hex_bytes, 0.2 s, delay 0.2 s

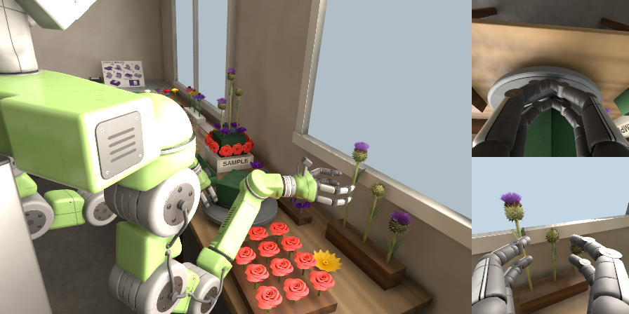R 324 407 764, 99 2 14, 14 4 -99, 62, tips 18 -39 147, 18 39 147, -18 39 147, -18 -39 147. L -70 612 977, 36 91 19, -45 0 89, 0, tips 18 4 145, 18 -5 145, -18 -2 144, -18 7 146. Base. Camera 1530, 2 40 92, 100 -4 0

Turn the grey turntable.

8008008008008008008168008008008008008008008008008008008007F56FE80276580B6A5FFF800800800800800800800800800800800800800800800
